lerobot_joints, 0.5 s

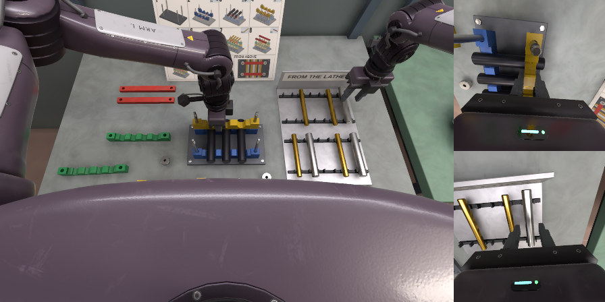R joints 91 47 -123 62 -62 15 -72, 553 -428 63, 0 0 -100, 1 -100 0, 38. L joints 92 12 -118 90 -62 1 78, 451 25 59, 0 0 -100, 100 1 0, 22. Torso joints 835. Base. Head 0 68. Camera 114 -2 664, 37 0 -93, 0 -100 0
{"right_j1.pos": 91.0, "right_j2.pos": 47.2, "right_j3.pos": -122.5, "right_j4.pos": 61.6, "right_j5.pos": -61.6, "right_j6.pos": 15.1, "right_j7.pos": -72.4, "right_grip.pos": 35, "left_j1.pos": 91.5, "left_j2.pos": 11.8, "left_j3.pos": -118.3, "left_j4.pos": 89.7, "left_j5.pos": -61.6, "left_j6.pos": 1.3, "left_j7.pos": 78.3, "left_grip.pos": 20, "t1.pos": 834.8, "forward.pos": 0.0, "left.pos": 0.0, "turn_left.pos": 0.0, "pan.pos": 0.0, "tilt.pos": 67.9}

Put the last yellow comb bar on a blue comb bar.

{"right_j1.pos": 91.0, "right_j2.pos": 47.3, "right_j3.pos": -122.5, "right_j4.pos": 61.8, "right_j5.pos": -61.6, "right_j6.pos": 15.0, "right_j7.pos": -72.4, "right_grip.pos": 35, "left_j1.pos": 92.4, "left_j2.pos": 12.4, "left_j3.pos": -117.7, "left_j4.pos": 90.8, "left_j5.pos": -62.4, "left_j6.pos": 1.7, "left_j7.pos": 78.7, "left_grip.pos": 34, "t1.pos": 834.8, "forward.pos": 0.2, "left.pos": 0.0, "turn_left.pos": 0.0, "pan.pos": 0.0, "tilt.pos": 67.9}
